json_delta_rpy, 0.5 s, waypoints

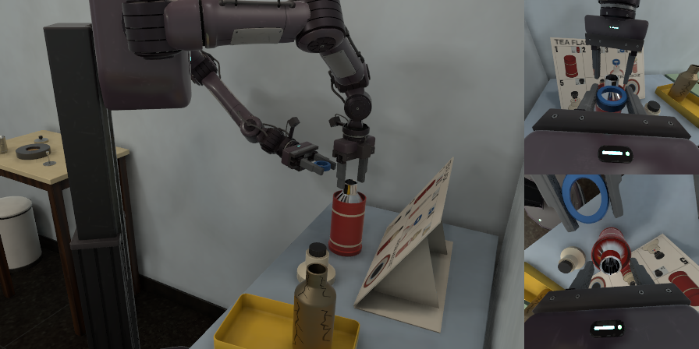R 556 -31 212, 0 0 -100, 91 41 0, 66. L 507 40 226, 56 -81 -15, -82 -57 0, 49. Base. Camera 103 -1059 682, 18 91 -38, 98 -19 1

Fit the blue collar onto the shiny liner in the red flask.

{"right": {"position": {"x": -53.9, "y": -51.5, "z": 22.9}, "rotation": {"roll": -0.1, "pitch": -0.2, "yaw": -3.7}, "grip": 0.74}, "left": {"position": {"x": 15.3, "y": -24.3, "z": -0.9}, "rotation": {"roll": 0.1, "pitch": 0.0, "yaw": 0.0}, "grip": 0.39}, "base": {"forward": 0.0, "left": -0.1, "turn_left": 0.0}}
